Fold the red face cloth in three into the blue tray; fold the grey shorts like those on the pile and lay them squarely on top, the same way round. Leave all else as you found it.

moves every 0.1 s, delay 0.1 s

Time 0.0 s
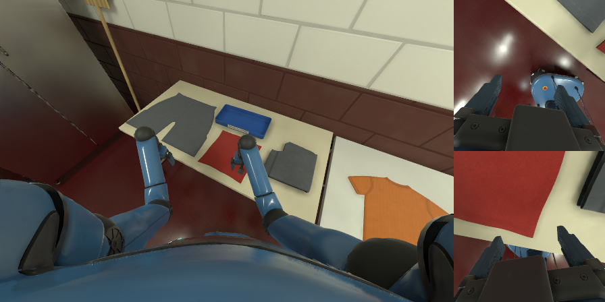C557 R519690343500600500600500492094e542651270 L412684350500600500600500492094e435651278

hold
B501501499
B505504496
B509508491
B514513486
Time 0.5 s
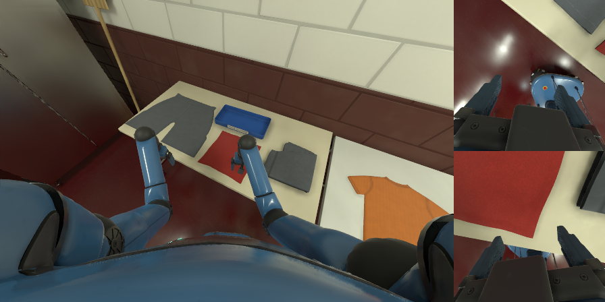C557 R519689344500600500600500492094e542651270 L412683351500600501600500492094e435651278

R499501502 B518517483
B522520479
B526523475
B529526472
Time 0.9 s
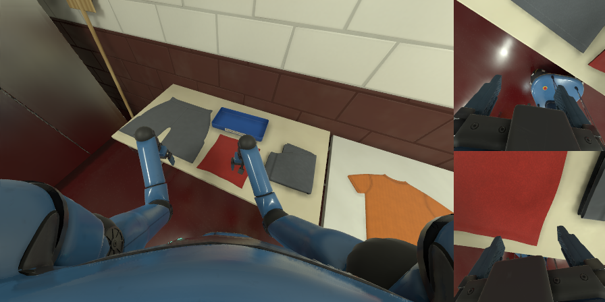C557 R519689343500600500600500492094e543651270 L412684350500600500600500492094e435651278

B532528470
B534530468
B536531467
B537532465
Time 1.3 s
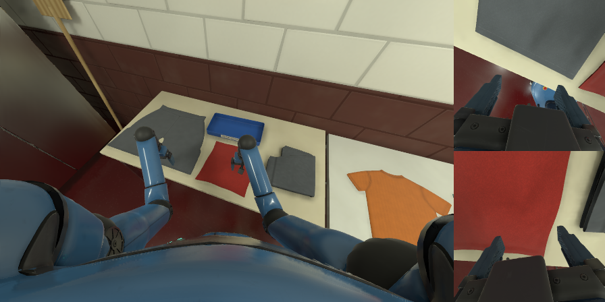C557 R519689343500600500600500492094e543651270 L412684350500600500600500492094e435651278

B537532465
B537532465
B536532466
B534531467
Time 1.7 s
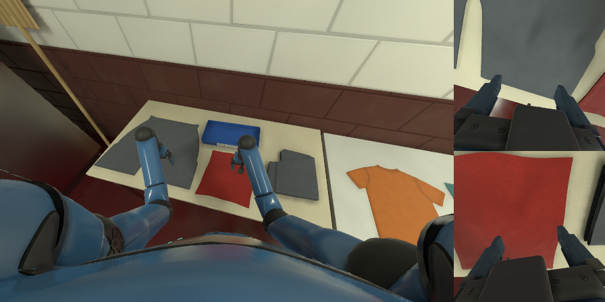C557 R519690343500600500600500492094e543651269 L412684350500600500600500492094e435651278

B533529469
B531526471
B527524474
B523521477
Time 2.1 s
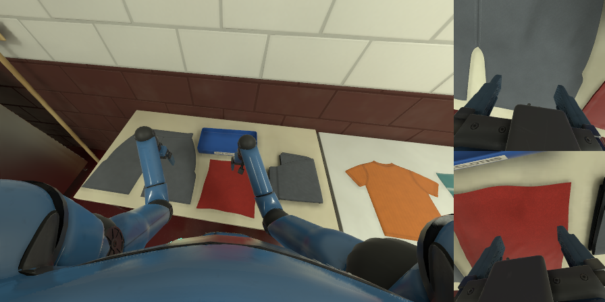C557 R519690343500600500600500492094e543651269 L412684350500600500600500492094e435651277

B520518481
B516514485
B510510489
B506506494
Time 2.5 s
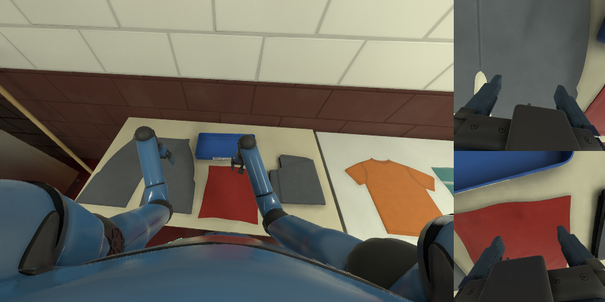C557 R519690343500600500600500492094e543651269 L412684350500600500600500492094e436650276

L501498498
hold
hold
hold
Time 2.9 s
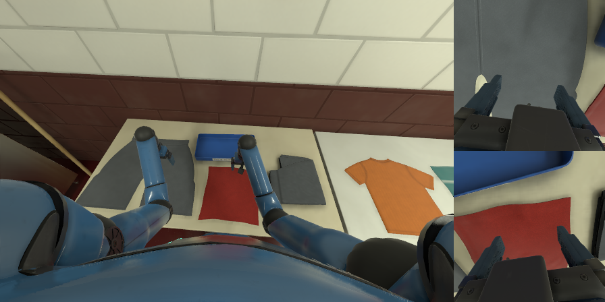C557 R519689343500600500600500492094e542651270 L412684350500600500600500492094e435651278

hold
R501501496500497500500 L504502496500503500500
R502502491500493500495 L509504491500507500495
R503502488500491500500 L512504488500509500500
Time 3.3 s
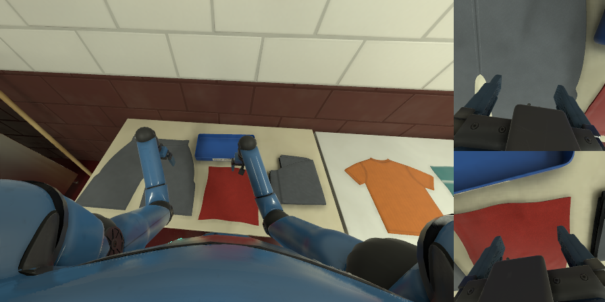C557 R520690341500600500600500497094e543651267 L414685348500600500599500487094e436651275

R504502486500490500492 L513504486501510500492
R504502485500489500500 L514504484501511500500
R504503484500488500496 L515505483500512500496
R504503483500487500500 L517505483499513500500
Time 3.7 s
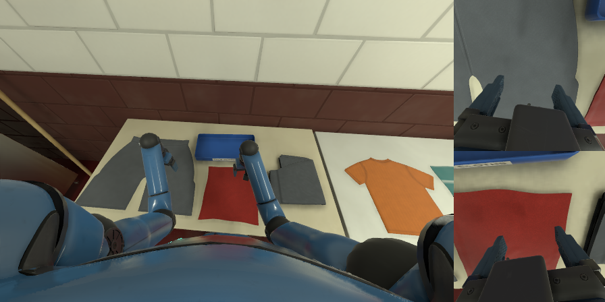C557 R521691336500600500599500512082e544653264 L419686343500600501596501473082e438653270

R504503482500487500496 L518505482500514500496
R505504481500486500500 L519505480500514500500
R505504480500485500495 L520505478499515500495
R505504479500484500500 L521505477499516500500
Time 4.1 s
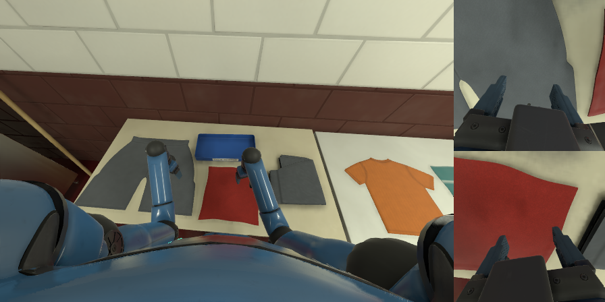C557 R523693328500600500595500532073e547655256 L427689334500600501589501454073e442656261

R505504478500483500495 L521505477500516500495
R505504478500483500500 L521506477500517499500
R506504478500483500496 L522506477499517499496
R506505477500483500500 L523506477499517500500
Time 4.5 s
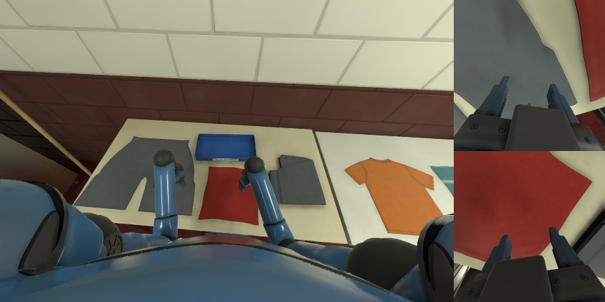C557 R525694318500600500583500555064e550657246 L436691324500600500574500433064e445657250

R505505477499483500495 L523506476500517500495
R505504477499483499500 L522507476500517500500
R506504477500483499495 L522507477500518499495
R506505478500483500500 L522506477500517499500
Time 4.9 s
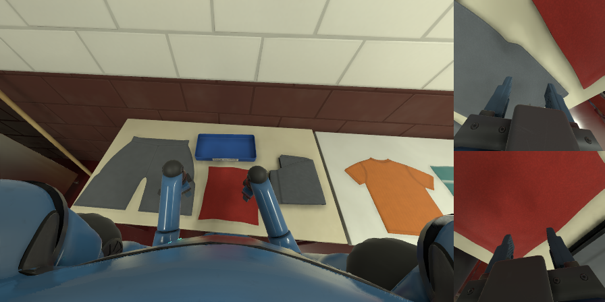C557 R528696308500600500566500575054e553657237 L446694314499600500554500416054e445657238

R506505478500483500496 L521506477500516500496
R505504479500484500500 L520506478500516500500
R505504480500485500496 L520506479500516499496
R505504481500485500500 L519506480500515499500
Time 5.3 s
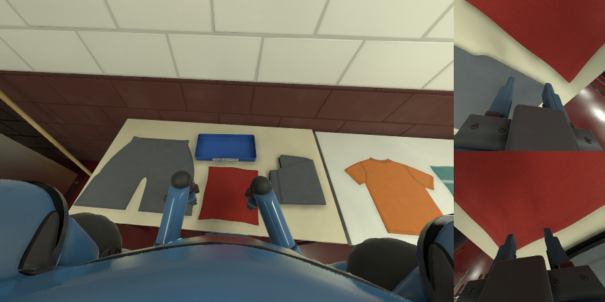C557 R530698299500600500545500589046e557656227 L456697304500600500530500405046e442655228

R504503482500486500497 L518505481499514500497
R504503482499487500500 L517505482499513500500
R504503484500488500497 L516505484500512499497
R504503485500489500500 L514504485500511499500
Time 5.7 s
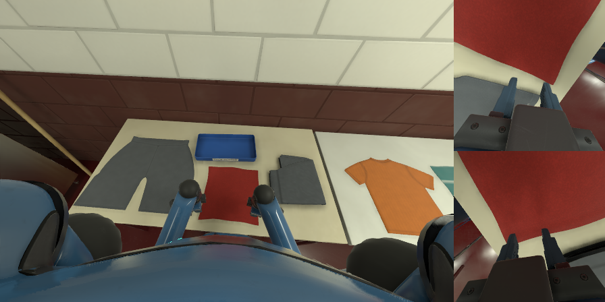C557 R532700291500600500525500597040e560655218 L464699296499600500510500400040e437654223

R504503486500490500500 L513503486500510500500
R503502488500491500500 L512503487500509500500
R502502490500492500500 L510503489500508499500
R501501494 L506502494
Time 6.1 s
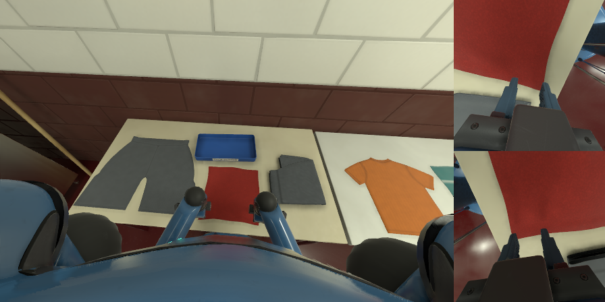C557 R534701285500600500509500600040e563652211 L470701290500600500494500400040e431652220

R501500498500499500497 L502501498499501500497
R500500500500500500497 L500500500499500500497
R500500501
hold
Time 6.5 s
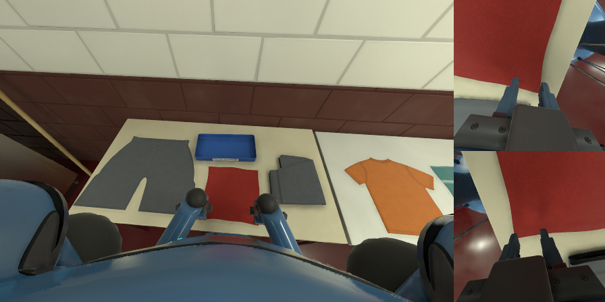C557 R534701284500600500508500600037e564652210 L470701289500600499493499400037e431652220

hold
hold
R499503499 L499504500
R497508498 L498508500
R496511497 L497510499
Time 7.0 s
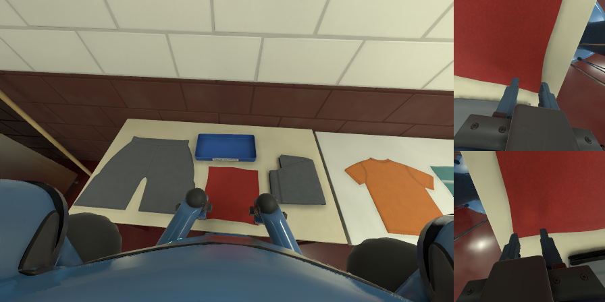C557 R534702284500600500508500600037e564652211 L470702289500600500493500400037e431652220

R496512496 L496512499
R497511497 L496511499
R498509497 L497509499
R498507499 L499507500
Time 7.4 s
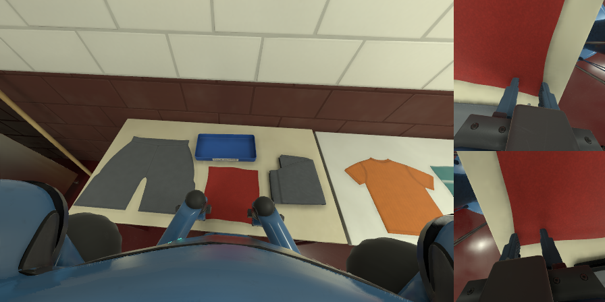C557 R532707283500600500508500600037e565652210 L468707289500600499493499400037e431652219

R499506500 L500506501
R500505500 L500505500
R500505500 L500504500
L500504500
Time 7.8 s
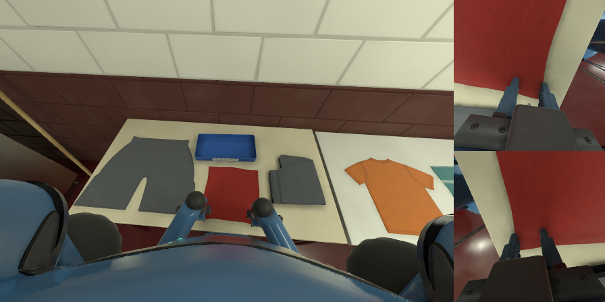C557 R532709283500600500508500600037e565652211 L468709289500600500493500400037e431652219

L500504500
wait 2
R500504500499500500496 L500503500500500500496
R500503500499500500490 L500503500500500500490
hold
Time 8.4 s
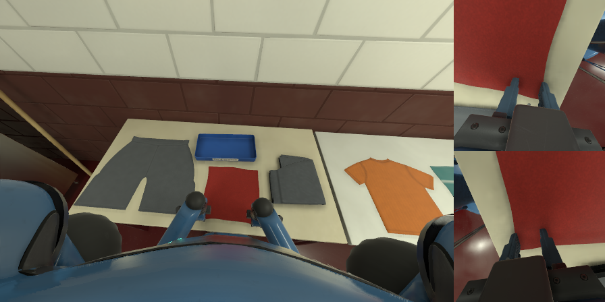C557 R532709283500600500508500600035e565652211 L468709289500600501493501400037e430652219

hold
hold
R501503500500500500495 L500503500499500500495
hold
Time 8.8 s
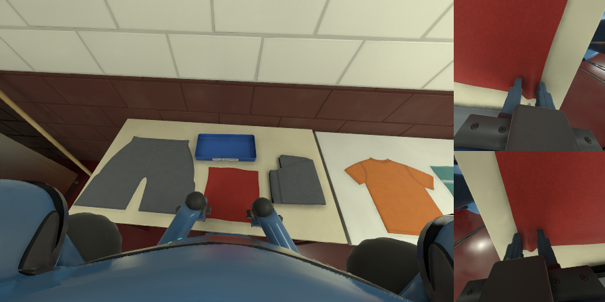C557 R532709283500600500508500600027e565652211 L468709289500600501493501400027e430651219

R500503499499500500495 L500503500500500500495
hold
R501503500500500500495 L500503500499500500495
hold
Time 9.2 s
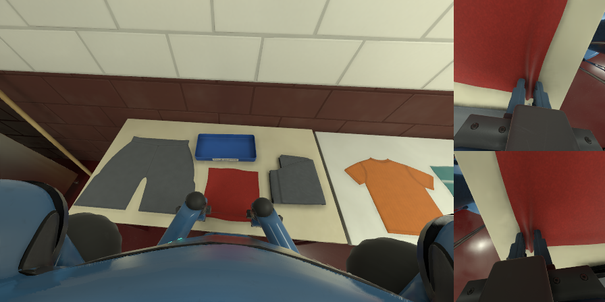C557 R532709283500600500508500600017e565652211 L468709289500600501493501400018e430651218

R501503499499500500493 L499503499500500500493
R501503499499500500493 L499503499500500500493
hold
hold
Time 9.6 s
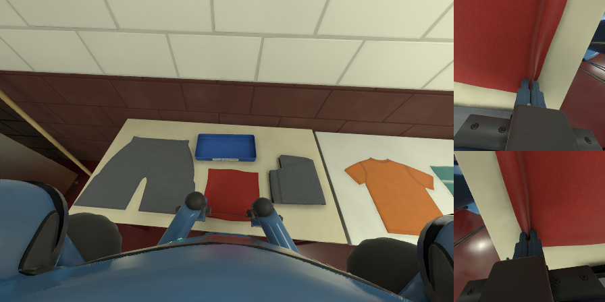C557 R532709283500600500508500600005e565652210 L468709289501600501493501400006e430651218

hold
R501503500500500500490 L500503500499500501490
hold
hold
hold
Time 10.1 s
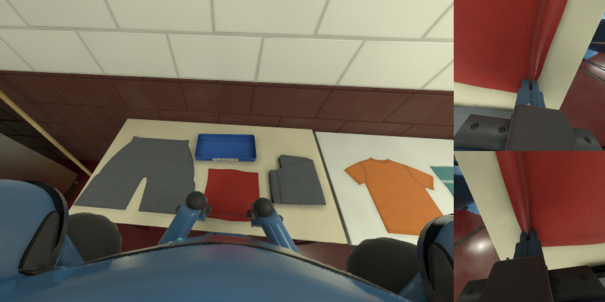C557 R532709283499600501508500600004e565652210 L468709289500600500493500400004e431652219

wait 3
R501496500 L500496500
R501489501 L500489502
R500486504 L500485504
R500485506 L500485506
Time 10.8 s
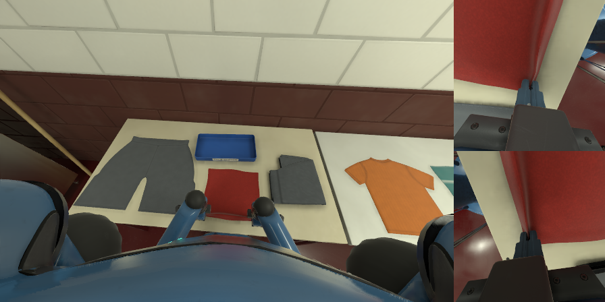C557 R532705283499600500508500600004e565652211 L468705290500600500493500400004e431652219

R501487508 L500487507
R501488510 L501488509
R501489511 L501489511
R501490512499500499500 L501491512
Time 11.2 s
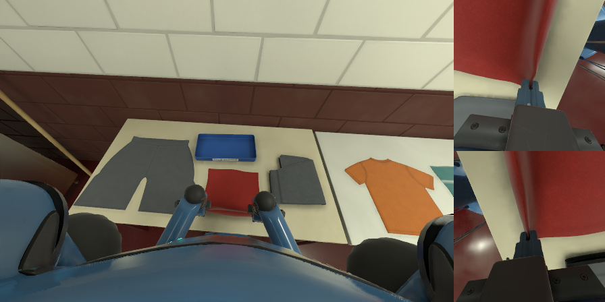C557 R532700287499600500508500600004e563653213 L469700293500600500493500400004e433653222

R501492513 L501492514
R501493515 L501493515499500500500
R501495515499500500500 L501495515
R501496515 L501496515499500500500
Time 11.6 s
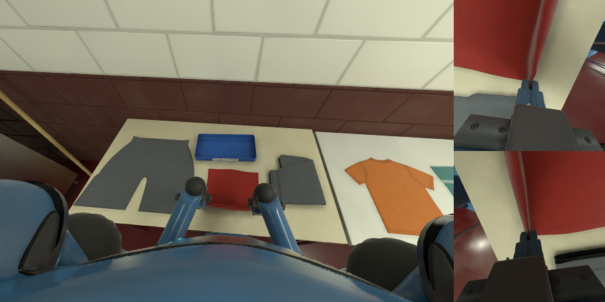C557 R532697294500600499508501600004e559655221 L469697300500600499493499400004e438655229

R502498516498500500500 L501498515498500500500
R502500516497500500500 L501500515497500501500
R501501515497500500500 L501501516497500501500
R501503515497500500500 L501503515497500500500
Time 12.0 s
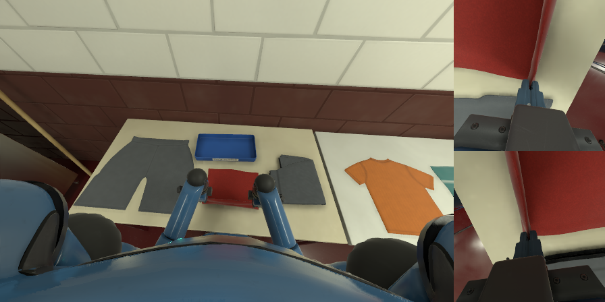C557 R533696300500600495508505600004e556656227 L470696306499600495492495400004e441656235

R501505514497500500500 L501505513497500500500
R501506512496500500500 L501506512496500501500
R501507511496500500500 L501508511496500501500
R501509510496500501500 L501509510496500500500
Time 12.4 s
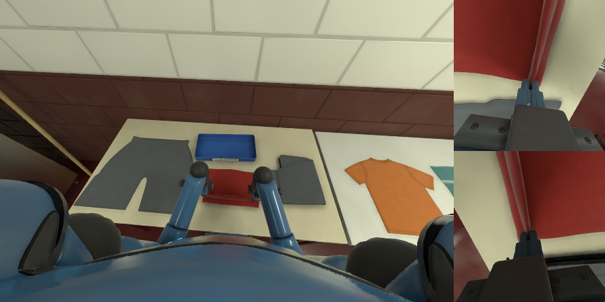C557 R534699306500599489508511599004e553657237 L470699312499599489492489401004e445657245

R501511508497500501500 L500510508497500500500
R500511506497500500500 L500511506497500500500
R500512504 L500512504
R500512502499500500500 L500512503499500500500
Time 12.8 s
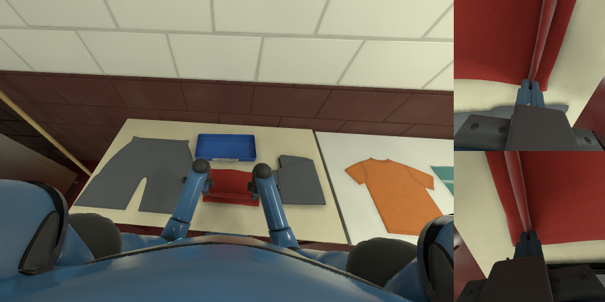C557 R534704309499599485508515599004e552657240 L470704315499599485492485401004e446657248

R501507500 L500507501
hold
R500500500
L500501499
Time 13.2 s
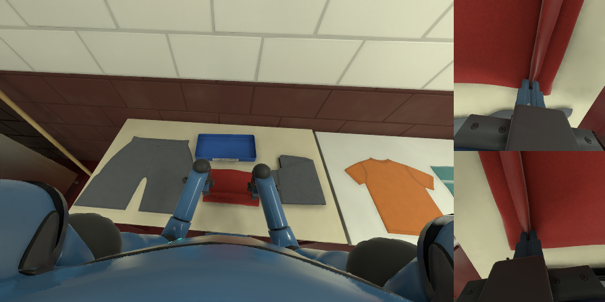C557 R534706309499599485508515599004e552657241 L470706316499599485492484402004e446657249

R500501500499500500516 L500501500500500500516
hold
R500500500500500500500
hold
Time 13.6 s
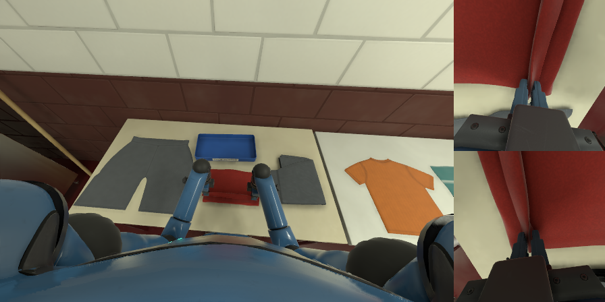C557 R534706309499599484508516598020e552657241 L470706315499599485492485402020e446657249

R500499500500500500518 L500499500500500500518
R500498503 L500498502
R501497506 L501497506
R501496508 L501496508
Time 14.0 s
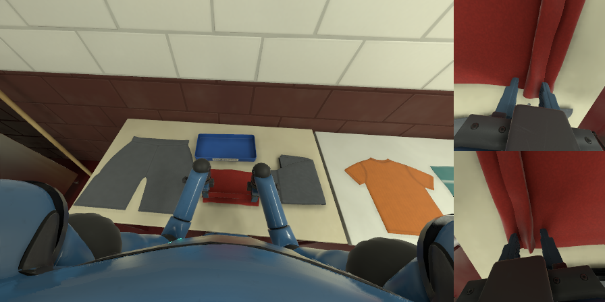C557 R534706311499599484508516598038e552657243 L470706317499599485492485401038e447657250

R501495510501500500500 L500495509
R501494512504500499500 L501494512503500500500
R501493514506500499500 L501493515506500500500
R501490517508500500500 L501490517508500499500
